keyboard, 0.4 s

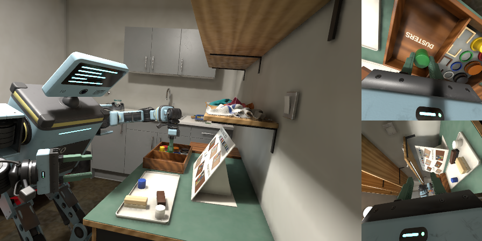R -256 247 558, 87 -1 50, 1 100 0, 44. L -29 349 1155, -1 100 0, -5 0 100, 35. Base. Camera 1259, 1 15 99, 100 -9 0

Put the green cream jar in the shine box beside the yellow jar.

L> a4 r1 w72 q3 x10
